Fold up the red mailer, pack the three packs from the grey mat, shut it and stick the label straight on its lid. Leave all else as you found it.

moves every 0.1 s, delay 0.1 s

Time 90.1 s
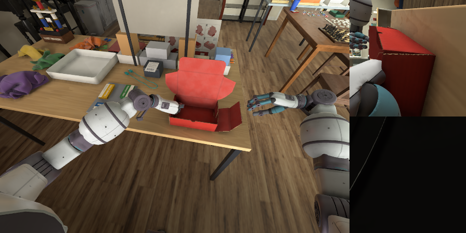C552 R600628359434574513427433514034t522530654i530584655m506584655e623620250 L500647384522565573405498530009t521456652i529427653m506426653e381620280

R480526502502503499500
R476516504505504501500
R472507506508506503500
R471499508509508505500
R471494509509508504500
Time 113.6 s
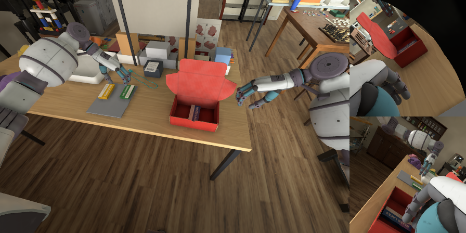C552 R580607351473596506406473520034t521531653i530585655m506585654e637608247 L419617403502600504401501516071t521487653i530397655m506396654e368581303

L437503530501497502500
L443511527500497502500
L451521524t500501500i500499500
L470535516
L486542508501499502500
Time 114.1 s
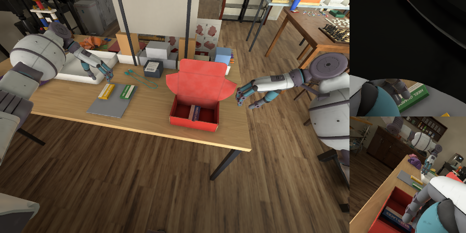C552 R580607351473596506406473520034t521531653i530585655m506585654e637608247 L390623416502600505401502512071t521488653i530396655m506396654e373575311

L498532502
L500513500
hold
hold
L501501500
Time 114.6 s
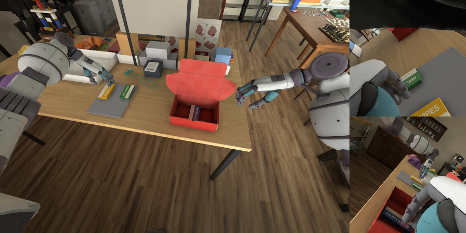C552 R580607351473596506406473520034t521531653i530585655m506585654e637608248 L388633417501600506401500511072t521488653i530396655m506396654e376577313

hold
L500502500
L500509498
L500517496
L500523495500501500500
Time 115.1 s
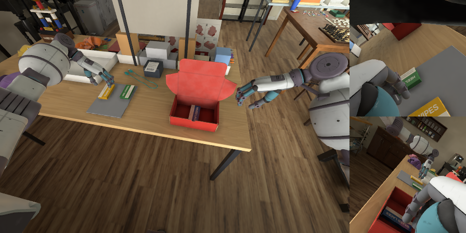C552 R580607351473596506406473520034t521531653i530585655m506585654e637608247 L388635417501600506401500511072t521488653i530396655m506396654e376577313

L500522496
L500519498
L500516499
L500513500e503500502
L500512500e502500502
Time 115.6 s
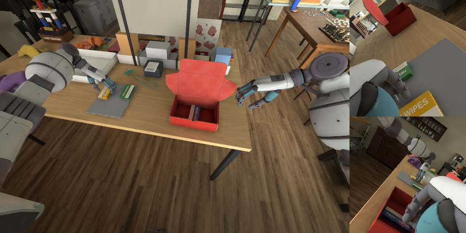C552 R580607351473596506406473520034t521531653i530585655m506585654e637608247 L389645415501600505401500512072t521488653i530396655m506396654e377581312

L500508500
hold
Lt500498500i500502500m500502500
Lt500495500i501505500m500505500
Lt500491500i501508500m500508500
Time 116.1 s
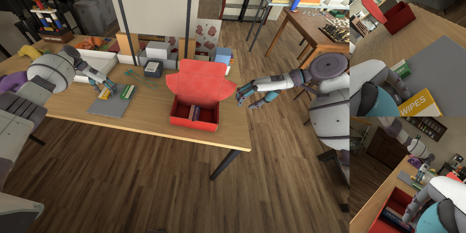C552 R580607351473596506406473520034t521531653i530585655m506585654e637608247 L389648416501600506401501512070t521487653i529397654m506397654e378581313

Lt500489500i500511500m500510500
Lt500496500i500511500m500505500
Lt500502500i500505500m500501500
Lt500501500i500501500
Lt501495499i500503499m500502499
Lt501489499i500507499m500504499
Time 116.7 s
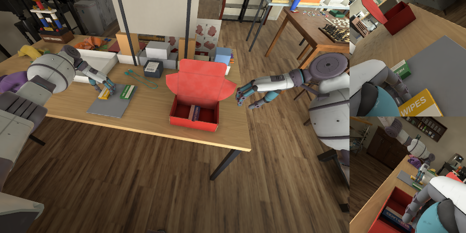C552 R580607351473596506406473520034t521531653i530585655m506585654e637608247 L389647416501600506401501512057t521482653i530404655m506405655e378581313

Lt501485498i500509499m500505499
Lt501487498i500509499m500505499
Lt501487498i500510499m500507499
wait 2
L499479500t500487499
L499457500
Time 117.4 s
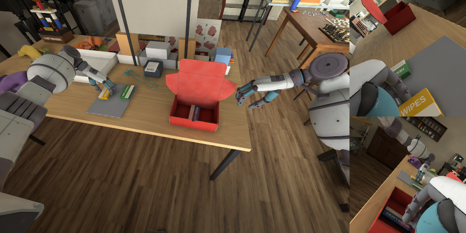C552 R580607351473596506406473520034t521531653i530585655m506585654e637608247 L389648416501600506401501512053t522479653i530406654m505406654e378581313

L502439499
L510441495
L526450489e483491492
L543462484499501500500
L557479477
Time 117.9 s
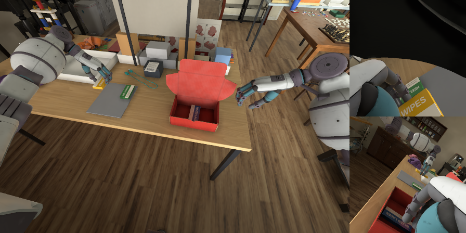C552 R580607351473596506406473520034t521531653i530585655m506585654e637608248 L393623414500600506401499512053t521480653i530407654m505407654e371576309

L565491474499502499500
L568498472
L569499472500502498500e500513492
L569500472e502512495
L569500472500502499500e507513499
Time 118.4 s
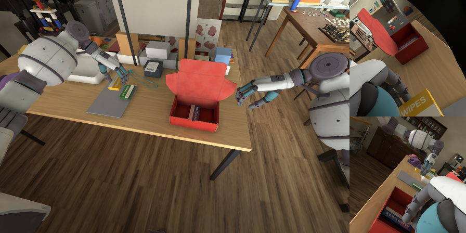C552 R580607351473596505406473520034t521531653i530585655m506585654e637608247 L424617401499600506401499515053t521480653i530407654m505407654e367581303

L569501472e511515503
L570500472499502498500e515515505
L569500472e518515507
L569499472500502499500e521515509
L569500472500502499500t499485498e524515511
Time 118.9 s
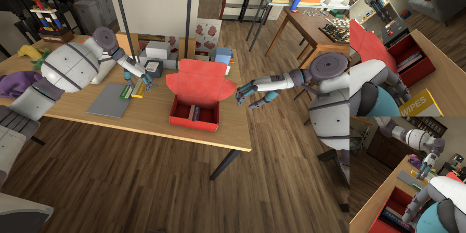C552 R580607351473596506406473520034t521531653i530585655m506585654e637608247 L458617387500600505401499517053t521480653i530407654m505407654e373588304

L569500472e528515513
L568499473500501499500e530514514
L568500473500501499500
L567502474500502499500
L564503477
